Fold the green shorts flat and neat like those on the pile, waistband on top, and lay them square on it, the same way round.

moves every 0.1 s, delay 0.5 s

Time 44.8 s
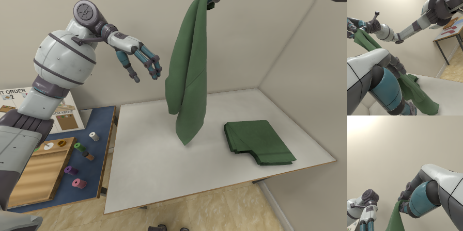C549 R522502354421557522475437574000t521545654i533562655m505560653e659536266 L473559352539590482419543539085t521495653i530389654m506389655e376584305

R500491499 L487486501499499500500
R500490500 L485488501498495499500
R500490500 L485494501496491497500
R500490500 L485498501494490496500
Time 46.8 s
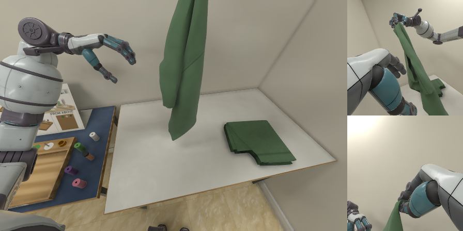C549 R521487355421557523476437574000t521545654i533562655m505560653e656529271 L451552353565575487425561477085t521495653i530389654m506389655e362599278

R499495501 L493500497495489496500
R499495501 L494500497495489496500
R498496501 L494501497494489496500
R497496501 L495501497494489495500
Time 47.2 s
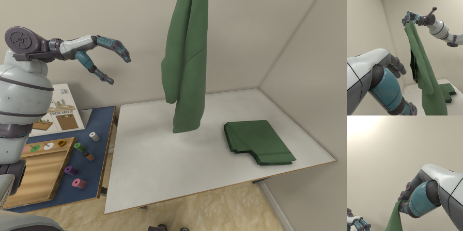C549 R521485356421557523476437574000t521545654i533562655m505560653e655528273 L447552353571570493434563460085t521495653i530389654m506389655e358601268

R497497501 L495500497495489496500e492501476
R497497501 L496500497495489496500e492499477
R498497501 L497500496495490496500e493499477
R498498502 L498501496495490496500e494500479
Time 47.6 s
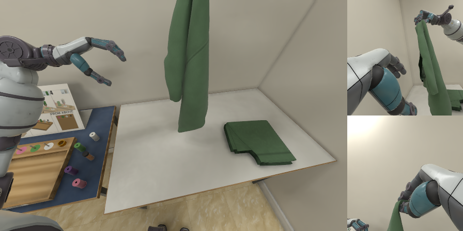C549 R520483356421557523476437574000t521545654i533562655m505560653e654527274 L444552352576565499446563444085t521495653i530389654m506389655e354602257

L499501496496491497500
R499500501 L499501497497493498500
L500499498498496498500
R499500501 L500500499499498499500
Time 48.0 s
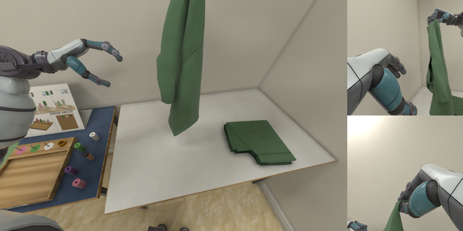C549 R518482357421557523476437574000t521545654i533562655m505560653e653527275 L443552351580560507460561431085t521495653i530389654m506389655e351603247

hold
R500499500
hold
hold
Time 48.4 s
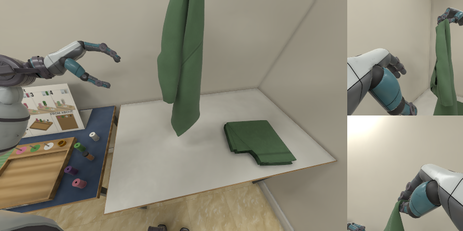C549 R518481357421557523476437574000t521545654i533562655m505560653e653526276 L442551350581557513471558424085t521495653i530389654m506389655e349602241

hold
hold
R500500500
hold
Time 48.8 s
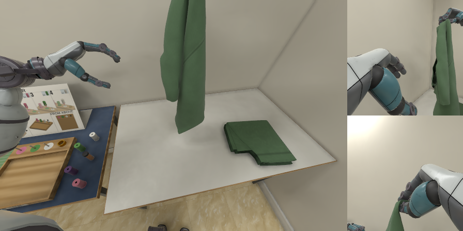C549 R518481357421557523476437574000t521545654i533562655m505560653e653526276 L442552350581557513471558424085t521495653i530389654m506389655e349602241

hold
hold
hold
hold
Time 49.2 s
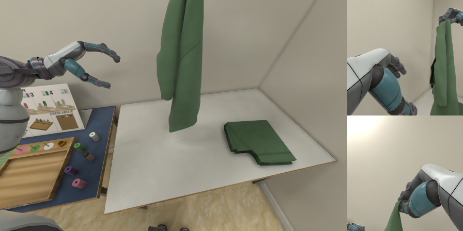C549 R518481357421557523476437574000t521545654i533562655m505560653e653526276 L442552350581557513471558424085t521495653i530389654m506389655e349602241

hold
hold
hold
hold
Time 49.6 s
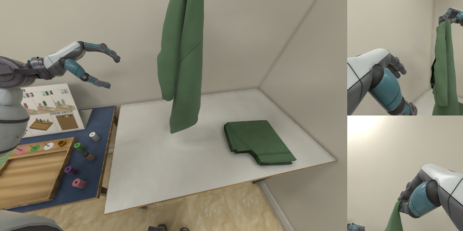C549 R518482357421557523476437574000t521545654i533562655m505560653e653526276 L442552350581557513471558424085t521495653i530389654m506389655e349602241

hold
hold
hold
hold
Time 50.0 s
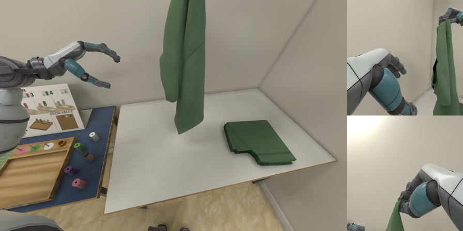C549 R518482357421557523476437574000t521545654i533562655m505560653e653526276 L442552350581557513471558424085t521495653i530389654m506389655e349602241

hold
hold
hold
hold
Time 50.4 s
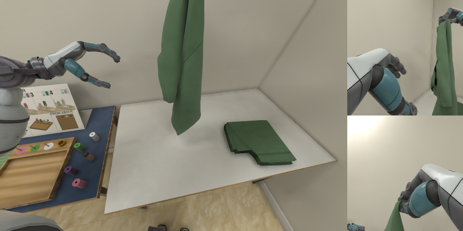C549 R518482357421557523476437574000t521545654i533562655m505560653e653526276 L442552350581557513471558424085t521495653i530389654m506389655e349602241

hold
hold
hold
hold
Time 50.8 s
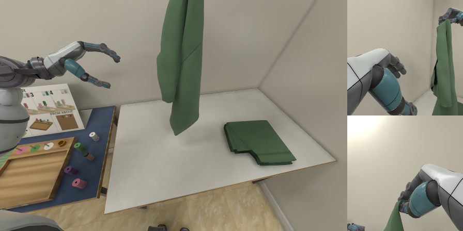C549 R518482357421557523476437574000t521545654i533562655m505560653e653526276 L442552350581557513471558424085t521495653i530389654m506389655e349602241

hold
hold
hold
hold
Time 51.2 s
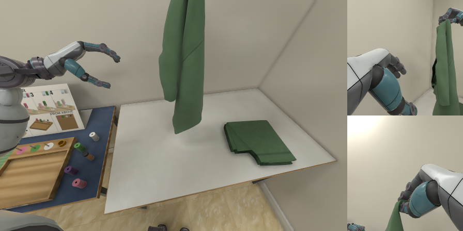C549 R518482357421557523476437574000t521545654i533562655m505560653e653526276 L442552350581557513471558424085t521495653i530389654m506389655e349602241

hold
hold
hold
hold
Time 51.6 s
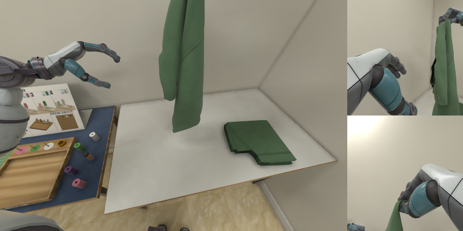C549 R518482357421557523476437574000t521545654i533562655m505560653e653526276 L442552350581557513471558424085t521495653i530389654m506389655e349602241

hold
hold
hold
hold
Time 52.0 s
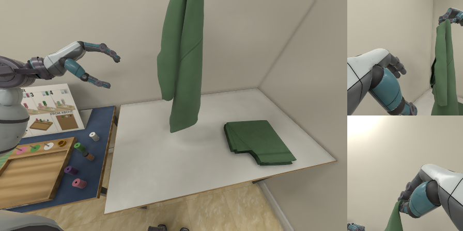C549 R518482357421557523476437574000t521545654i533562655m505560653e653526276 L442552350581557513471558424085t521495653i530389654m506389655e349602241

hold
hold
hold
hold
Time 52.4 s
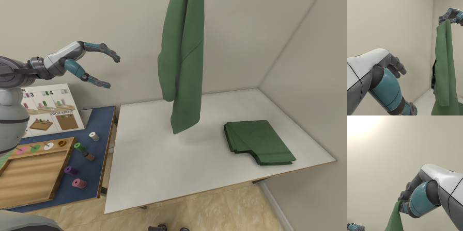C549 R518482357421557523476437574000t521545654i533562655m505560653e653526276 L442552350581557513471558424085t521495653i530389654m506389655e349602241

hold
hold
hold
hold
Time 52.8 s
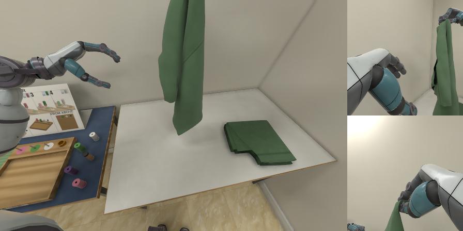C549 R518482357421557523476437574000t521545654i533562655m505560653e653526276 L442552350581557513471558424085t521495653i530389654m506389655e349602241

hold
hold
hold
hold
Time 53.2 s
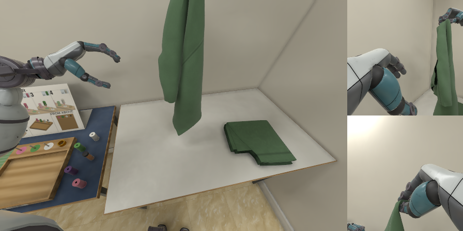C549 R518482357421557523476437574000t521545654i533562655m505560653e653526276 L442552350581557513471558424085t521495653i530389654m506389655e349602241

hold
hold
hold
hold
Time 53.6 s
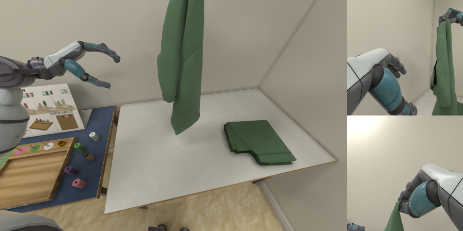C549 R518482357421557523476437574000t521545654i533562655m505560653e653526276 L442552350581557513471558424085t521495653i530389654m506389655e349602241

hold
hold
hold
hold
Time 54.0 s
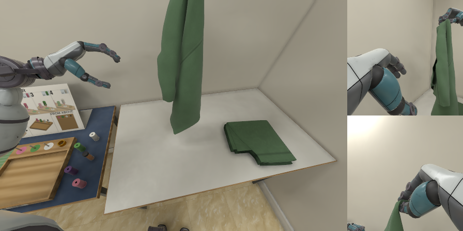C549 R518482357421557523476437574000t521545654i533562655m505560653e653526276 L442552350581557513471558424085t521495653i530389654m506389655e349602241

hold
hold
hold
hold
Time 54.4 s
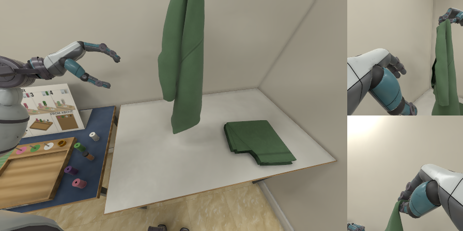C549 R518482357421557523476437574000t521545654i533562655m505560653e653526276 L442552350581557513471558424085t521495653i530389654m506389655e349602241

hold
hold
hold
hold
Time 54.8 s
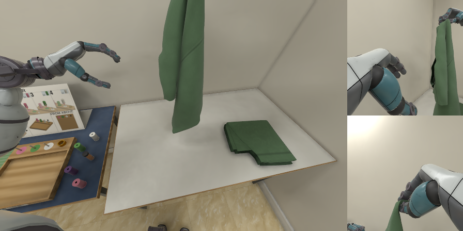C549 R518482357421557523476437574000t521545654i533562655m505560653e653526276 L442552350581557513471558424085t521495653i530389654m506389655e349602241

hold
hold
hold
hold
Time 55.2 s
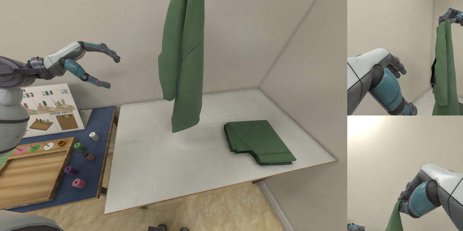C549 R518482357421557523476437574000t521545654i533562655m505560653e653526276 L442552350581557513471558424085t521495653i530389654m506389655e349602241

hold
hold
hold
hold
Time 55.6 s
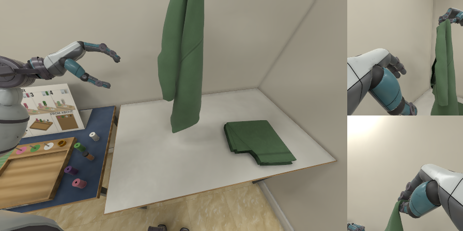C549 R518482357421557523476437574000t521545654i533562655m505560653e653526276 L442552350581557513471558424085t521495653i530389654m506389655e349602241

hold
hold
hold
hold
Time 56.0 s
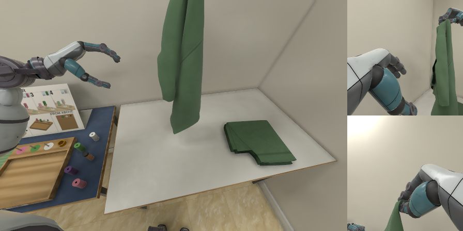C549 R518482357421557523476437574000t521545654i533562655m505560653e653526276 L442552350581557513471558424085t521495653i530389654m506389655e349602241

hold
hold
hold
hold
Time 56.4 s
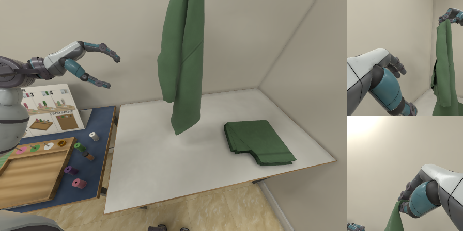C549 R518482357421557523476437574000t521545654i533562655m505560653e653526276 L442552350581557513471558424085t521495653i530389654m506389655e349602241

hold
hold
hold
hold
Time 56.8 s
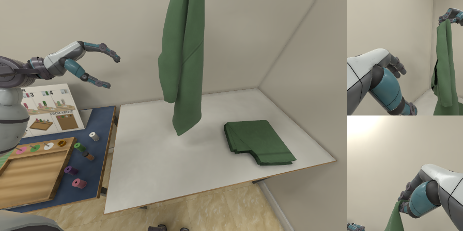C549 R518482357421557523476437574000t521545654i533562655m505560653e653526276 L442552350581557513471558424085t521495653i530389654m506389655e349602241

hold
hold
hold
R500499499500499500500 L501500501499500500500
R500499499500498500500 L502501502498500499500
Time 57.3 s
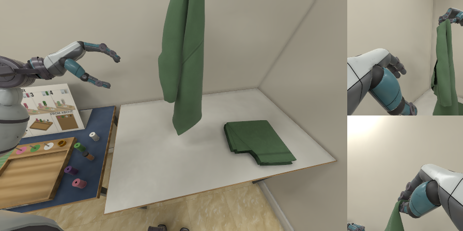C549 R518482357421557523476437574000t521545654i533562655m505560653e653526276 L442552350581557513471558424085t521495653i530389654m506389655e349602241

R501499499500497500500 L503502503497501499500
R502500498500496500500 L504502504496501499500
R502500498500494500500 L506503506495501498500
R501500497500493500500e498505503 L508504508493502498500
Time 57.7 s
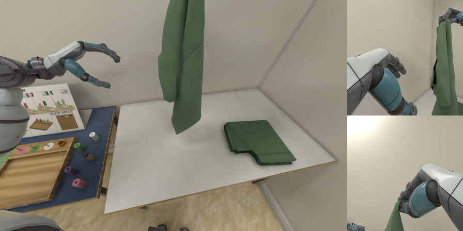C549 R518482357421557522475437574000t521545654i533562655m505560653e653526276 L443552350581557512471557423085t521495653i530389654m506389655e349602241

R501499497499492501500 L509505509492503498500
R502498496500490501500 L509505509492503497500
R502501497500490500500 L509507510491502497500
R502499497500491500500i495481492 L510505510491503498500
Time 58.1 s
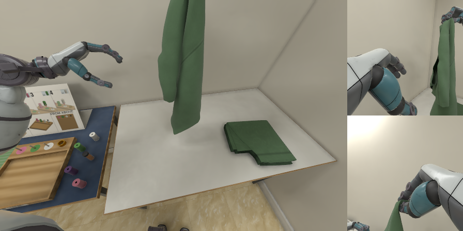C549 R518482356420557518471437572000t521545654i533562655m505560653e652528277 L445553352582556508471553421085t521495653i530389654m506389655e348600243

R502499496499491500500 L510505509491503498500
R501500496499490500500 L510505509491502497500
R501500496500490500500 L509505509491502497500
R501499496500490500500e488516515 L509506509492503497500
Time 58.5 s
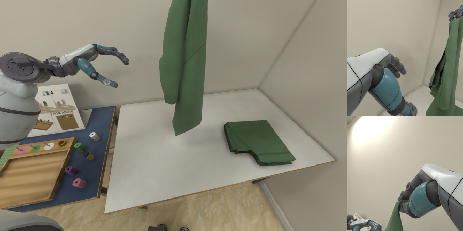C549 R519482354418557507461437567000t521545654i533562655m505560653e651533280 L449555355585553497469544416085t521495653i530389654m506389655e348598249

R501499496500490500500e485520518 L510506510492503497500
R501500497499490500500e481523521 L510506510491502498500
R501499497499491500500e479523521 L510506510491502498500
R500499496500491500500e477522521 L510506509491502497500
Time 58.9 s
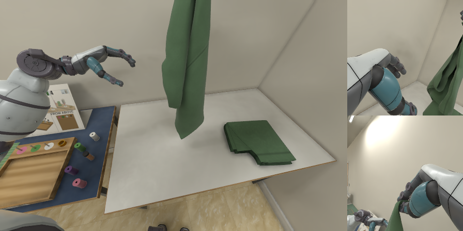C549 R519482352418557495452437561000t521545654i535561655m505560653e647539285 L453557359586549486467533412085t521495653i530389654m506389655e349596257

R500499496500490500500e472524523 L510506509491503497500
R501499496499490500500e467525525 L509506509492503498500
R501499497499490500500e465524525 L509506510492502497500
R500500496500490500500e464521524 L510506509491502497500
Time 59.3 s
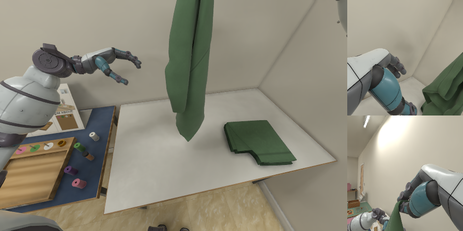C549 R520481349420557483444437554000t521545654i535561655m505560653e639548293 L458559363587543476464522409085t521495653i530389654m506389655e352596263

R500499496500491499500e465517521 L510505508492502498500
R500499496500492499500e468512518 L508504507493502498500
R500500497500493500500e475509514 L507504505494502498500
R500500498499495500500e481506510 L505504505495501499500
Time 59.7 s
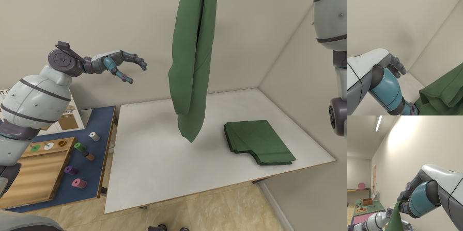C549 R521481347423557472437437545000t521545654i535561655m505560653e626559303 L462562367587535466460512409085t521495653i530389654m506389655e357598270

R500498498499496499500 L504502504497501499500
L502501502
R500499499500499500500e496501502 L501501500499500500500
hold
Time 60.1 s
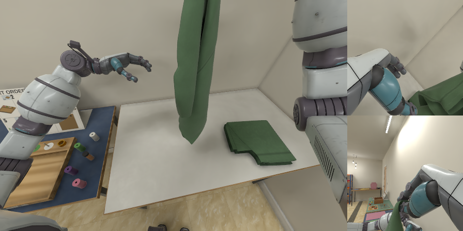C549 R521482346426557463432436537000t521545654i535561655m505560653e613565310 L466564369587528459457503410085t521495653i530389654m506389655e361600275

hold
R500500500
hold
hold
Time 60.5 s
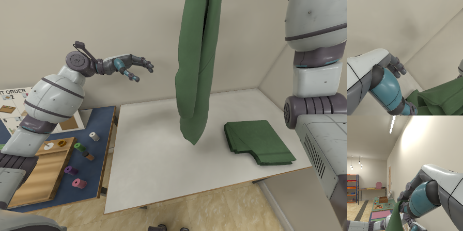C549 R521482345428557460431437535000t521545654i535561655m505560653e609566312 L467565371587526458456500410085t521495653i530389654m506389655e362600277

hold
hold
hold
hold
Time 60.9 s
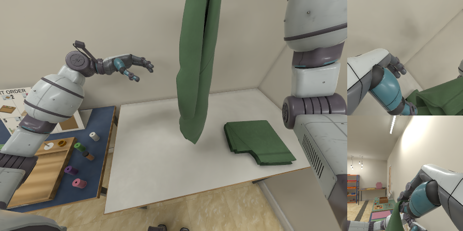C549 R521482345428557460431437535000t521545654i535561655m505560653e609566312 L467564371587526458456500410085t521495653i530389654m506389655e362600277

hold
hold
hold
hold
hold
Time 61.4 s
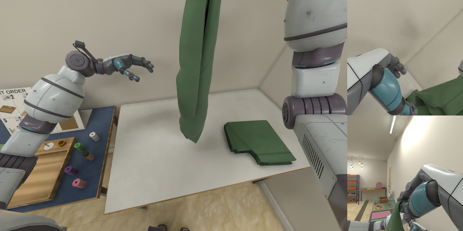C549 R521482345428557460431437535000t521545654i535561655m505560653e609566312 L467564371587526458456500410085t521495653i530389654m506389655e362600277

hold
hold
hold
hold
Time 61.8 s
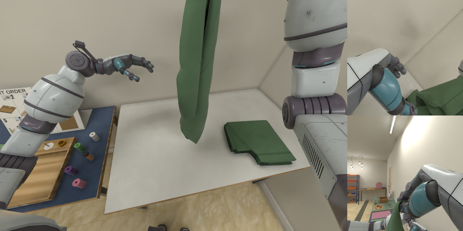C549 R521482345428557460431437535000t521545654i535561655m505560653e609566312 L467564371587526458456500410085t521495653i530389654m506389655e362600277

hold
hold
hold
hold
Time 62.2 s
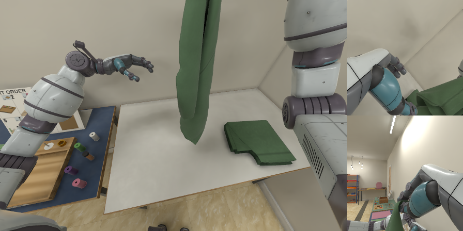C549 R521482345428557460431437535000t521545654i535561655m505560653e609566312 L467564371587526458456500410085t521495653i530389654m506389655e362600277

hold
hold
hold
hold
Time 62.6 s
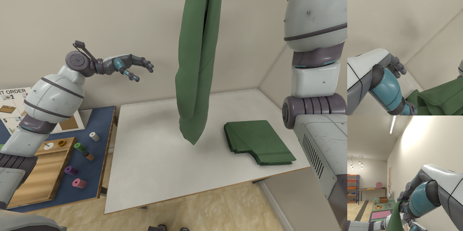C549 R521482345428557460431437535000t521545654i535561655m505560653e609566312 L467564371587526458456500410085t521495653i530389654m506389655e362600277

hold
hold
hold
hold
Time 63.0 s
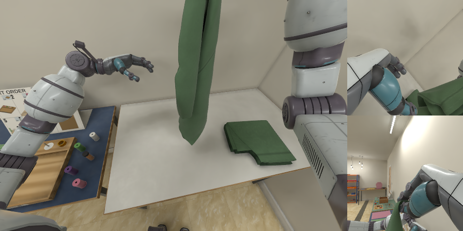C549 R521482345428557460431437535000t521545654i535561655m505560653e609566312 L467564371587526458456500410085t521495653i530389654m506389655e362600277

hold
hold
hold
hold
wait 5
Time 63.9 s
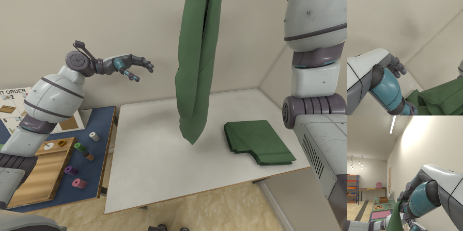C549 R521482345428557460431437535000t521545654i535561655m505560653e609566312 L467564371587526458456500410085t521495653i530389654m506389655e362600277

hold
hold
hold
hold
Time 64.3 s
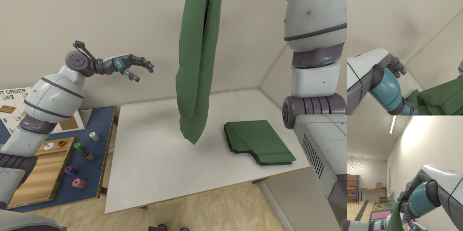C549 R521482345428557460431437535000t521545654i535561655m505560653e609566312 L467564371587526458456500410085t521495653i530389654m506389655e362600277

hold
hold
hold
hold
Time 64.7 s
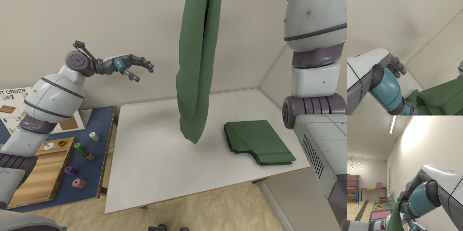C549 R521482345428557460431437535000t521545654i535561655m505560653e609566312 L467564371587526458456500410085t521495653i530389654m506389655e362600277

hold
hold
Lt500498500i500503500m500503500
R500500500500501500500 L500500499t500494500i500507500m500506500
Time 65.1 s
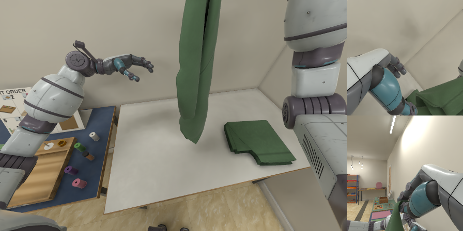C549 R521482345428557460431437535000t521545654i535561655m505560653e609566312 L467564371587526458456500410085t521495653i530389654m506389655e362600277

R500500500500503500500 L501500498500499500500t500491500i500510500m500509500
R501499500500504500500 L501499498500498499500t500489500i500506500m500505500
R501499500500506500500 L501498497500498499500t500497500i500505500m500505500
R501499500500507500500 L502497497500498499500t500497500i500504500m500505500
R501499500500508500500 L502497496499498499500t500501500i500501500m500501500
R501500500500509500500 L502498496499498498500t500493499i500504500m500502499
R501500500500509500500 L502498496500497498500t500500499i500501500m500501500
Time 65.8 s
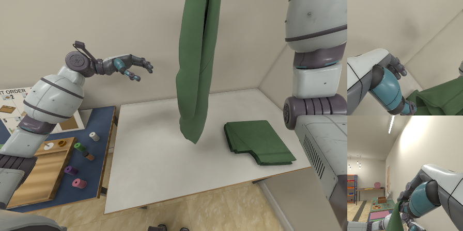C549 R521482345427557463432437537000t521545654i535561655m505560653e611566312 L467564370588525459458500409068t521487653i530398654m506397655e362600275

R501499500500508500500 L502497496500497499500t500499500i500502500
R501499500500508500500 L502497496499497499500i500499500
R501500501500509501500 L502499496499497498500
R501500501500509501500 L502498496
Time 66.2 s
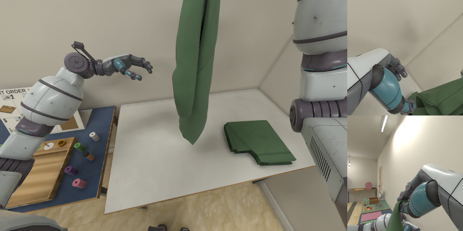C549 R521482346423557472437437545000t521545654i535561655m505560653e616567308 L468563369589523462461500408063t521484653i530401654m506400655e361600273

R501499500500509500500 L502497496500498499500
R501499500500509500500 L502497496500497498500
R501499500500508500500 L502498496499497498500
R500499500500508500500 L502498496499497499500
